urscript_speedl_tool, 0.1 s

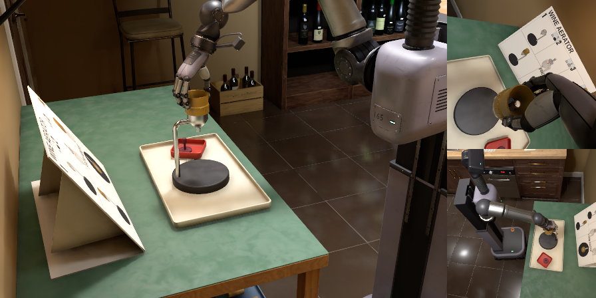R -74 437 1141, 12 99 8, -76 14 -63, 51, tips 12 9 105, 17 73 105, 2 73 105, -11 66 102. Base. Camera 666, -1 45 89, 100 3 0

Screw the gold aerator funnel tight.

speedl(in_tool([0.004, 0.004, 0.004, -0.01, 0.30, 2.10]), a=5)
rq_move(140)
set_thumb([0.000, 0.000, 0.000])
set_index([0.000, 0.000, 0.000])
set_middle([0.000, 0.000, 0.000])
set_ring([0.000, 0.000, 0.000])
set_base([0.000, 0.000, 0.00])
